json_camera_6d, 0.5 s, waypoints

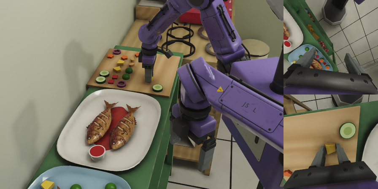R 34 -80 1435, 1 79 61, -18 60 -78, 37. L 114 136 774, 0 80 60, 56 50 -66, 94. Base. Camera 844, 0 -79 -61
{"right": {"position": [0.034, -0.080, 1.435], "rotation": [0.984, 0.103, -0.145, -0.178, 0.599, -0.780], "gripper": 0.037}, "left": {"position": [0.114, 0.136, 0.774], "rotation": [0.831, -0.337, 0.443, 0.557, 0.500, -0.663], "gripper": 0.094}, "base": [0.000, 0.000, 0.000]}

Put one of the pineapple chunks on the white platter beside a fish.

{"right": {"position": [0.033, -0.073, 1.441], "rotation": [0.981, 0.114, -0.155, -0.193, 0.594, -0.781], "gripper": 0.037}, "left": {"position": [0.114, 0.136, 0.774], "rotation": [0.831, -0.337, 0.443, 0.557, 0.500, -0.663], "gripper": 0.094}, "base": [0.000, 0.000, 0.000]}
